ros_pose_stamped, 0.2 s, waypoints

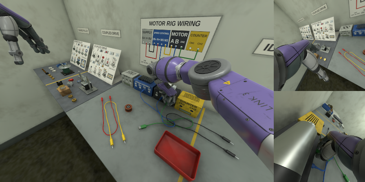R 558 -276 49, -8 0 -100, -80 -59 7, 9, tips 14 33 124, 24 59 125, 6 55 125, -10 43 57. L 542 251 363, 0 0 -100, -100 0 0, 96, tips 15 12 123, 21 -106 124, 4 -106 125, -13 -107 122. Base. Camera 182 -15 443, 79 -15 -59, -18 -98 0
right_pose: {position: {x: 0.5580, y: -0.2758, z: 0.0490}, orientation: {x: 0.891, y: -0.452, z: -0.036, w: 0.020}}
right_gripper: {position: 0.0089}
right_thumb: {thumb_x: 0.0139, thumb_y: 0.0329, thumb_z: 0.1242}
right_index: {index_x: 0.0237, index_y: 0.0587, index_z: 0.1254}
right_middle: {middle_x: 0.0063, middle_y: 0.0549, middle_z: 0.1252}
right_ring: {ring_x: -0.0099, ring_y: 0.0425, ring_z: 0.0569}
left_pose: {position: {x: 0.5421, y: 0.2511, z: 0.3631}, orientation: {x: 0.707, y: -0.707, z: 0.002, w: 0.001}}
left_gripper: {position: 0.0960}
left_thumb: {thumb_x: 0.0151, thumb_y: 0.0120, thumb_z: 0.1231}
left_index: {index_x: 0.0211, index_y: -0.1057, index_z: 0.1242}
left_middle: {middle_x: 0.0040, middle_y: -0.1062, middle_z: 0.1253}
left_ring: {ring_x: -0.0125, ring_y: -0.1069, ring_z: 0.1215}
base: {forward: 0.0000, left: 0.0000, turn_left: 0.000}

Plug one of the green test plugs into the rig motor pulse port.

right_pose: {position: {x: 0.5576, y: -0.2744, z: 0.0475}, orientation: {x: 0.891, y: -0.455, z: -0.011, w: 0.005}}
right_gripper: {position: 0.0171}
right_thumb: {thumb_x: 0.0150, thumb_y: 0.0304, thumb_z: 0.1242}
right_index: {index_x: 0.0236, index_y: 0.0639, index_z: 0.1254}
right_middle: {middle_x: 0.0063, middle_y: 0.0641, middle_z: 0.1252}
right_ring: {ring_x: -0.0099, ring_y: 0.0401, ring_z: 0.0645}
left_pose: {position: {x: 0.5425, y: 0.2507, z: 0.3630}, orientation: {x: 0.707, y: -0.707, z: 0.002, w: 0.001}}
base: {forward: 0.0001, left: 0.0002, turn_left: 0.000}
